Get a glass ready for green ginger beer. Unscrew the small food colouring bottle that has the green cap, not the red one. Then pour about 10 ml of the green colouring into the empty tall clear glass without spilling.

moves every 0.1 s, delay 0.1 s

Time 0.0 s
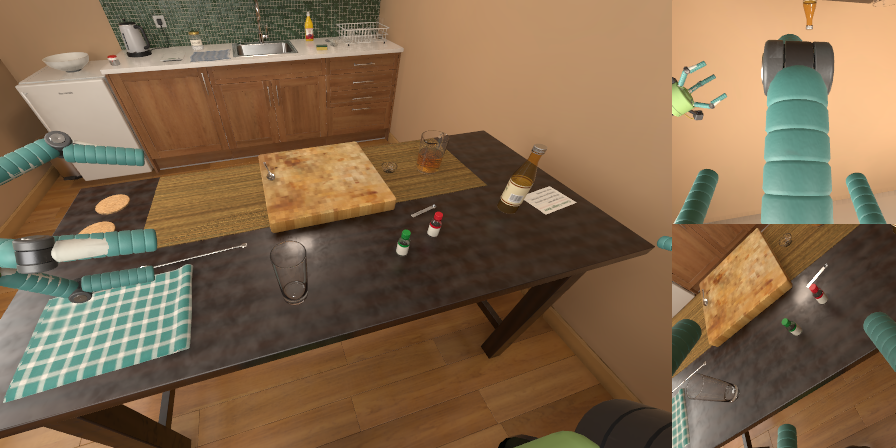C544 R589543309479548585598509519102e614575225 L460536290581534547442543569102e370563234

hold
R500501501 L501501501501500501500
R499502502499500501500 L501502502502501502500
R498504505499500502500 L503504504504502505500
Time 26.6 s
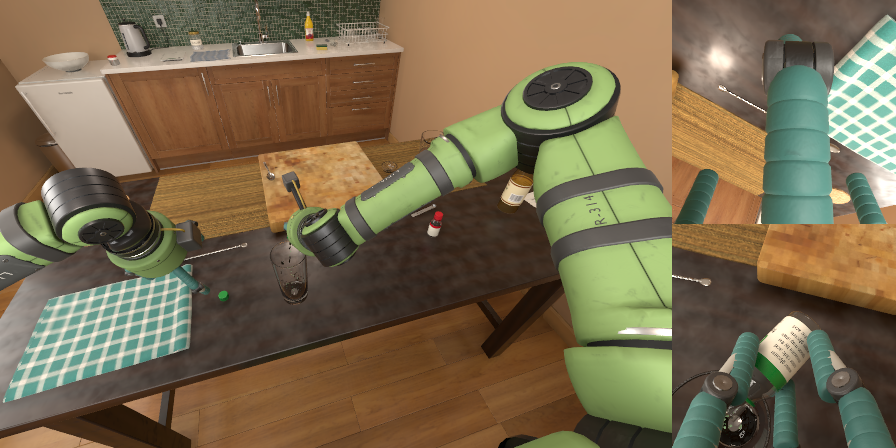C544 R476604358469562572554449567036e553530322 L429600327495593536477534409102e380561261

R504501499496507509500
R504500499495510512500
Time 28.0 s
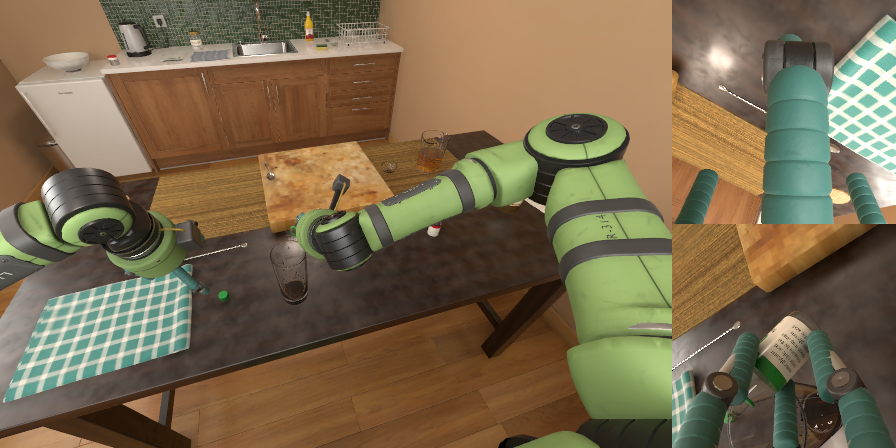C544 R481602355469562572594510532036e564543323 L429600327495593536477534409102e381561261

R501499499498505505500
R500499499499502503500
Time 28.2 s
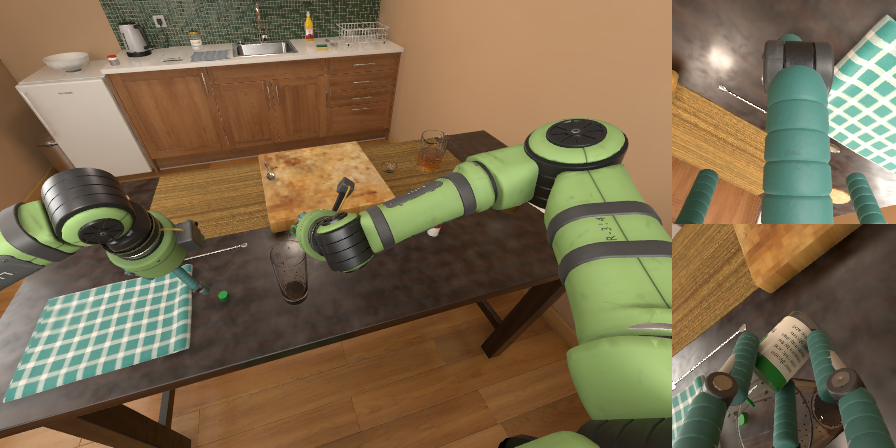C544 R481602354469562572595516527036e564544323 L429600327495593536477534409102e380561261

hold
R500500500
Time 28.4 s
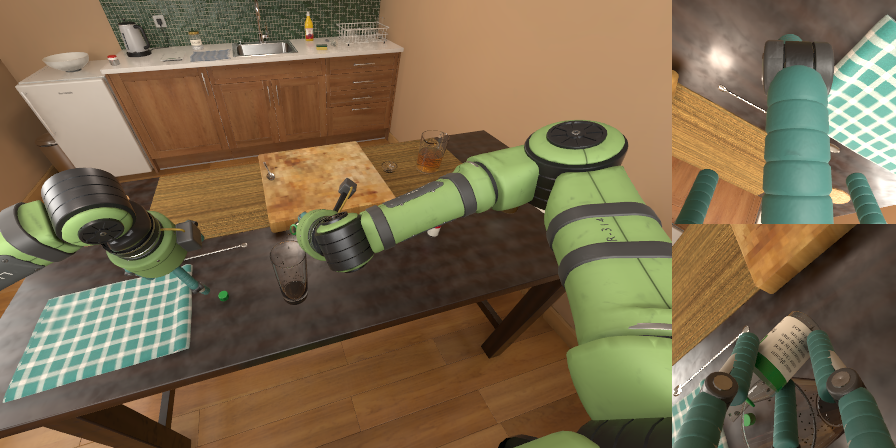C544 R481602354469562572595519525036e564545323 L429600327495593536477534409102e380561261

hold
hold
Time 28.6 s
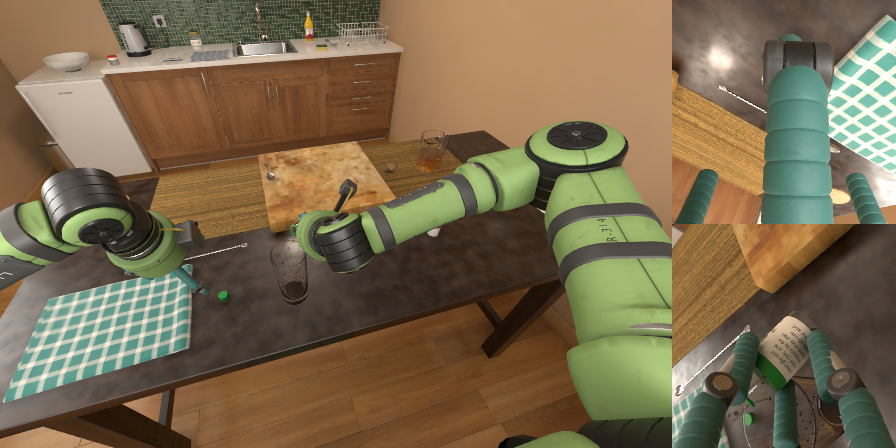C544 R481602354468561572595519525036e565545323 L429600327495593536477534409102e380561261

hold
hold
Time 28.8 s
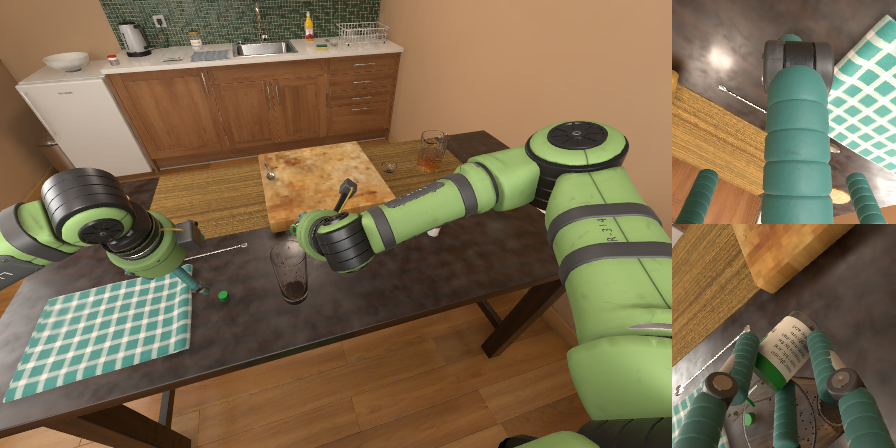C544 R481602354468561572595519525036e565545323 L429600327495593536477534409102e380561261

hold
hold
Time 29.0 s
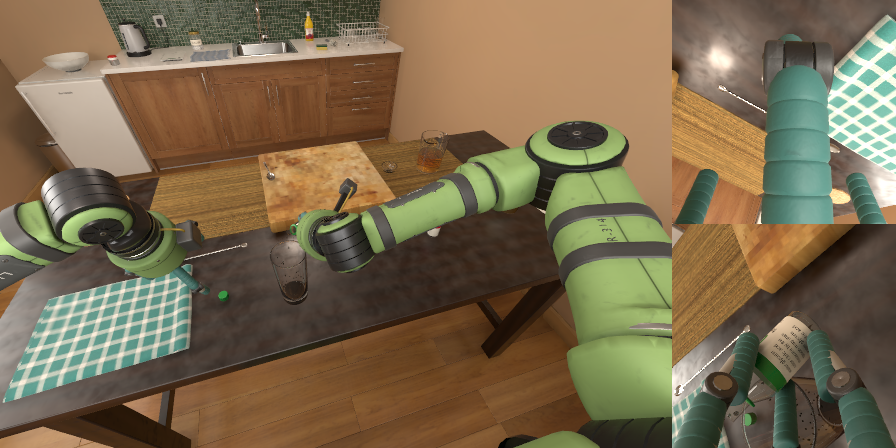C544 R481602354468561572595519525036e565545323 L429600327495593536477534409102e380561261

hold
R504499501499501502500
